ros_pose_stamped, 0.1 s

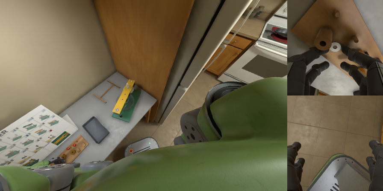R -172 -259 566, -40 -25 -88, -64 76 8, 126, tips 18 -74 147, 18 74 147, -18 74 147, -18 -74 147. L 194 526 881, -3 -24 -97, 99 -13 1, 23, tips 19 19 147, 18 -19 147, -18 -20 147, -18 19 146. Base. Head -20 60. Camera 92 -22 1661, 47 -17 -87, -34 -94 0
right_pose: {position: {x: -0.1724, y: -0.2595, z: 0.5661}, orientation: {x: 0.343, y: -0.907, z: 0.047, w: 0.239}}
right_gripper: {position: 0.1261}
right_thumb: {thumb_x: 0.0184, thumb_y: -0.0739, thumb_z: 0.1467}
right_index: {index_x: 0.0184, index_y: 0.0737, index_z: 0.1467}
right_middle: {middle_x: -0.0184, middle_y: 0.0737, middle_z: 0.1467}
right_ring: {ring_x: -0.0184, ring_y: -0.0737, ring_z: 0.1467}
left_pose: {position: {x: 0.1941, y: 0.5265, z: 0.8805}, orientation: {x: 0.747, y: 0.654, z: -0.091, w: 0.084}}
left_gripper: {position: 0.0229}
left_thumb: {thumb_x: 0.0186, thumb_y: 0.0194, thumb_z: 0.1466}
left_index: {index_x: 0.0184, index_y: -0.0195, index_z: 0.1467}
left_middle: {middle_x: -0.0184, middle_y: -0.0195, middle_z: 0.1467}
left_ring: {ring_x: -0.0184, ring_y: 0.0192, ring_z: 0.1465}
base: {forward: 0.0000, left: 0.0000, turn_left: 0.000}
head: {pan: -0.348, tilt: 1.048}

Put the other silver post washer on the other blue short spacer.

right_pose: {position: {x: -0.1723, y: -0.2594, z: 0.5662}, orientation: {x: 0.343, y: -0.907, z: 0.047, w: 0.239}}
right_index: {index_x: 0.0184, index_y: 0.0736, index_z: 0.1467}
right_middle: {middle_x: -0.0184, middle_y: 0.0736, middle_z: 0.1467}
right_ring: {ring_x: -0.0184, ring_y: -0.0736, ring_z: 0.1467}
left_pose: {position: {x: 0.1933, y: 0.5266, z: 0.8753}, orientation: {x: 0.747, y: 0.654, z: -0.090, w: 0.083}}
left_gripper: {position: 0.0231}
left_thumb: {thumb_x: 0.0186, thumb_y: 0.0191, thumb_z: 0.1470}
left_index: {index_x: 0.0184, index_y: -0.0198, index_z: 0.1468}
left_middle: {middle_x: -0.0184, middle_y: -0.0190, middle_z: 0.1465}
left_ring: {ring_x: -0.0184, ring_y: 0.0199, ring_z: 0.1466}
base: {forward: 0.0001, left: -0.0001, turn_left: 0.000}
